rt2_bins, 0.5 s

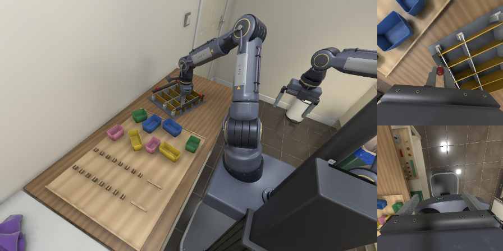R 305 52 283, 0 0 -100, 0 -100 0, 110. L 306 547 98, 0 -1 -100, 77 63 0, 17. Base. Camera -434 251 695, 68 21 -70, 43 -89 15

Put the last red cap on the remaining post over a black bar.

0 128 128 128 128 128 128 0 127 128 116 130 128 128 255 128 128 128
